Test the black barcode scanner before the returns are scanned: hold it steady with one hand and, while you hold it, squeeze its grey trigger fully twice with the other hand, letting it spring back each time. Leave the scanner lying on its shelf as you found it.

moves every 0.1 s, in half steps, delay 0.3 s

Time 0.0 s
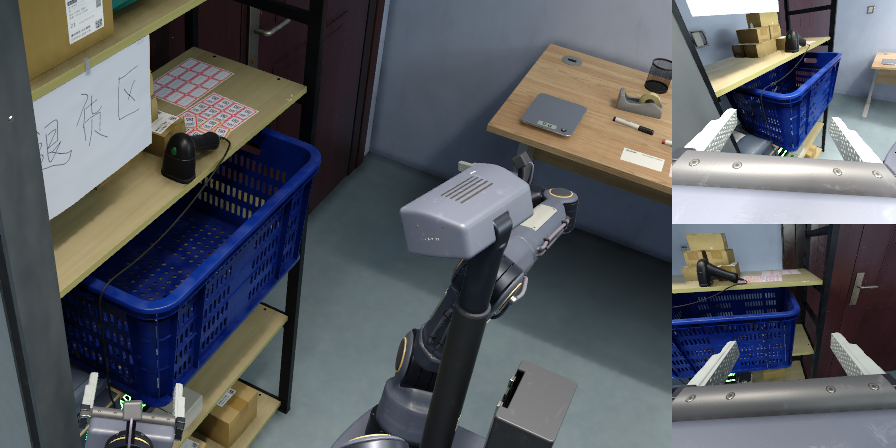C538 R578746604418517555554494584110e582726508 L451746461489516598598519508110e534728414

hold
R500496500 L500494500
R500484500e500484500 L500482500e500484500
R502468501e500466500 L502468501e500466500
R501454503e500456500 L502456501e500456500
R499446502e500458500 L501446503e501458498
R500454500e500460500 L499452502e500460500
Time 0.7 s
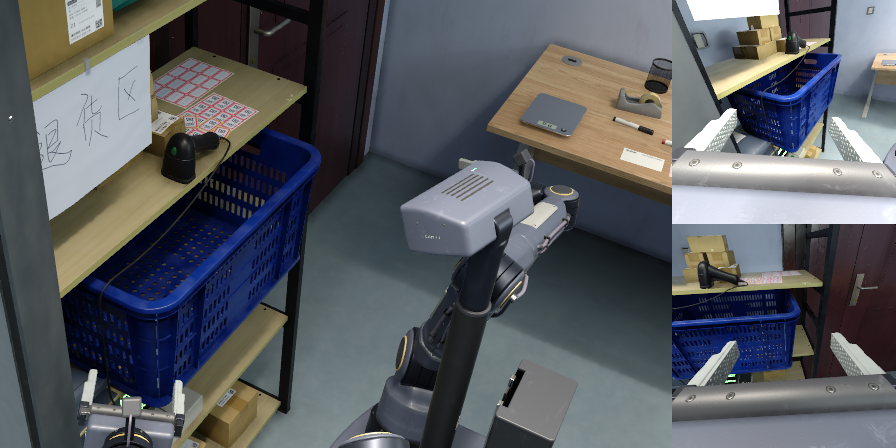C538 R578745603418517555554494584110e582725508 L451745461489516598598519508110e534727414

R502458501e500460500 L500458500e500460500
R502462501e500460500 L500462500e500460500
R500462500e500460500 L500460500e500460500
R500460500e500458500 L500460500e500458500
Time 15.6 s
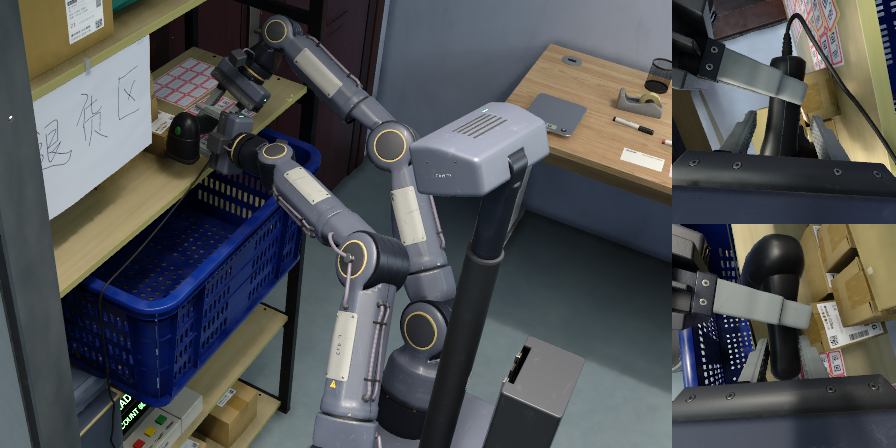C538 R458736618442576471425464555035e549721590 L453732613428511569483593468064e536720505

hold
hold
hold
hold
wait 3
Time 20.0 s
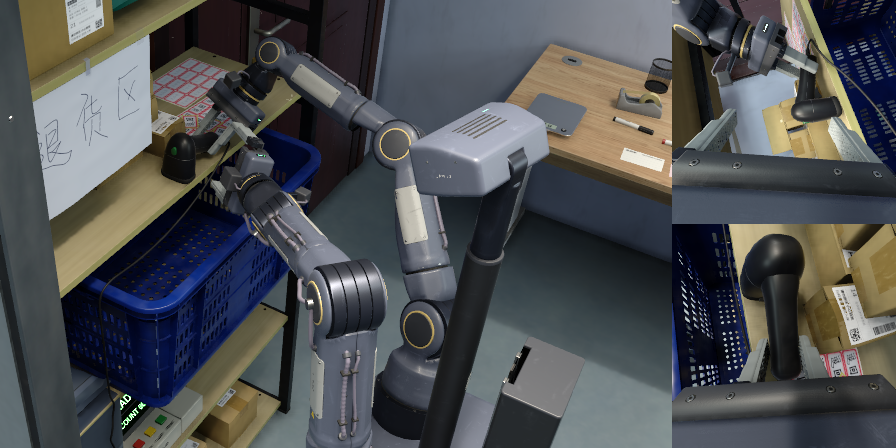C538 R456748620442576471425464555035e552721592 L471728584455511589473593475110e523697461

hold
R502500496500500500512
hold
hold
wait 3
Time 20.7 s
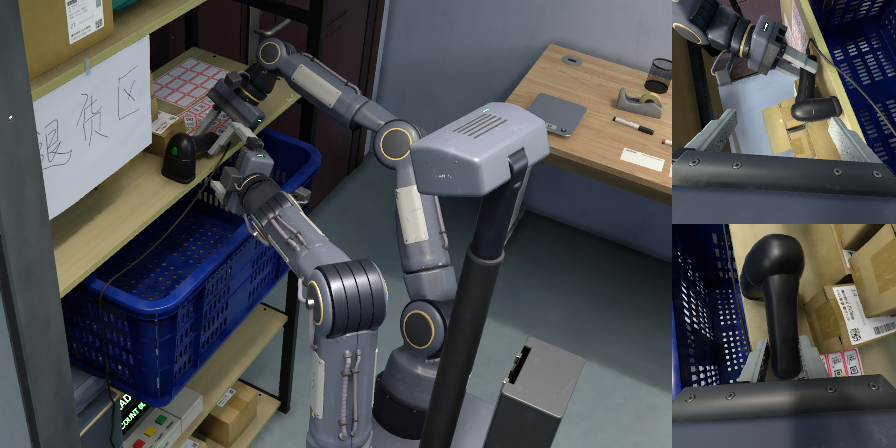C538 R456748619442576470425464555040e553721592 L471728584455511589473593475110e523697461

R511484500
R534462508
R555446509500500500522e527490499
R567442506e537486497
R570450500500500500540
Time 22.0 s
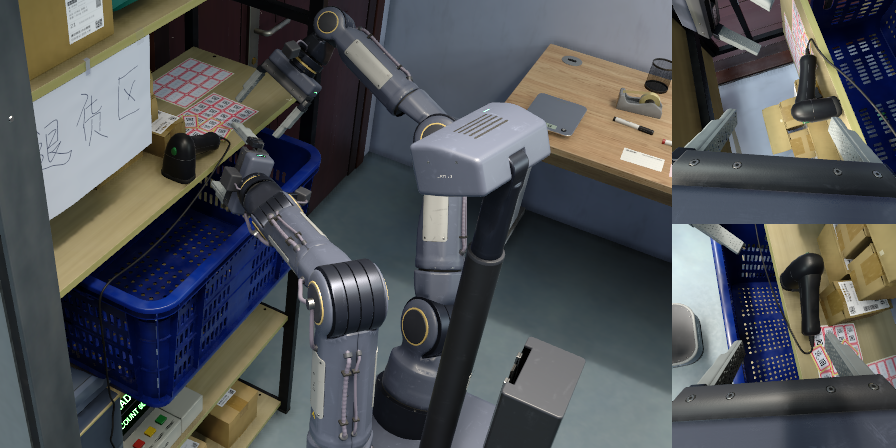C538 R483729620441575471426463556103e570712586 L471728584455511589473593475110e523697461

hold
hold
hold
hold
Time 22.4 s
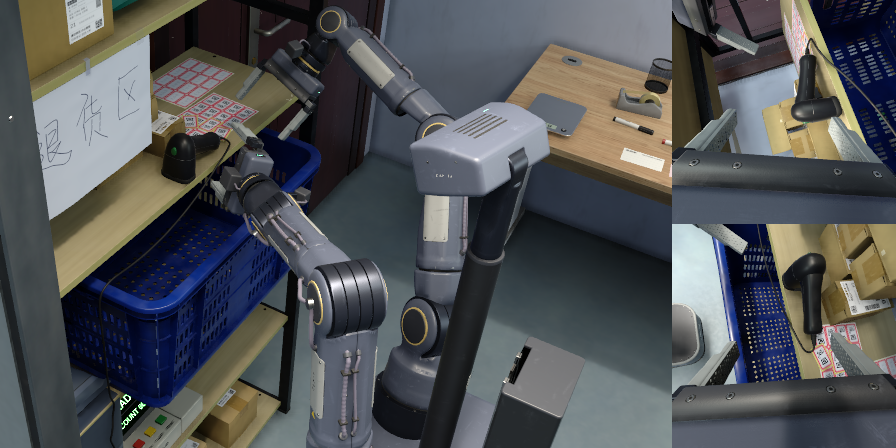C538 R484729620441575470425464556110e571712585 L471728584455511589473593475110e523697461

hold
hold
hold
hold
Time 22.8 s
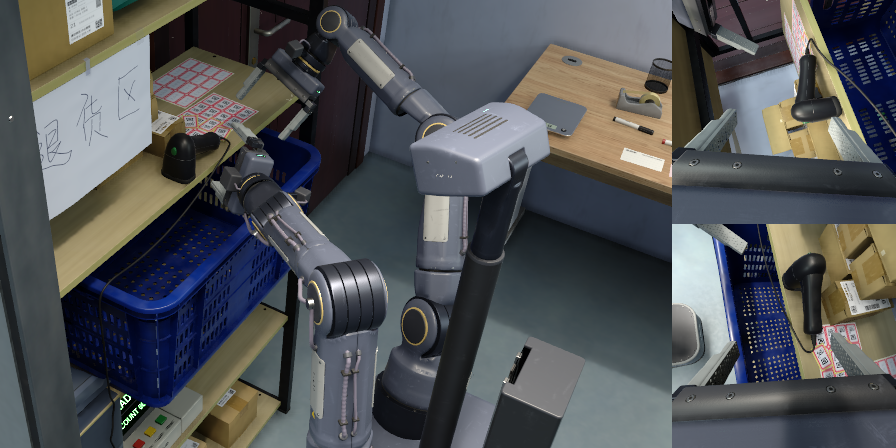C538 R484729620441575470425464556110e571712585 L471728584455511589473593475110e523697461

hold
hold
hold
hold
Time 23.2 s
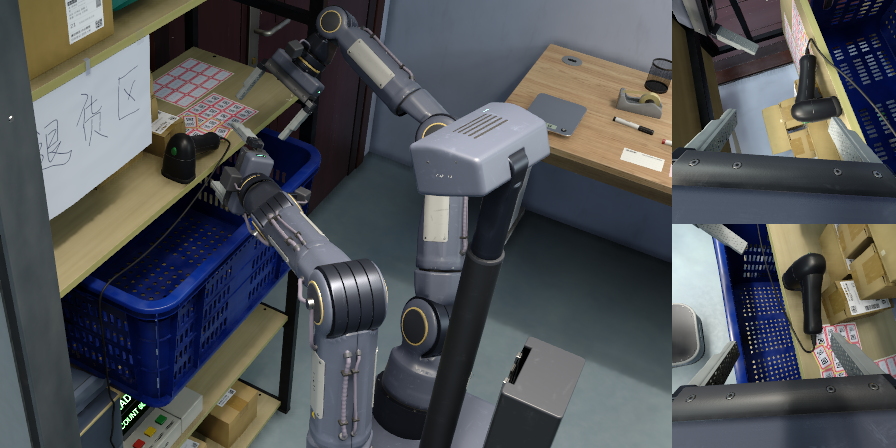C538 R484729620441575470425464556110e571712585 L471728584455511589473593475110e523697461

done
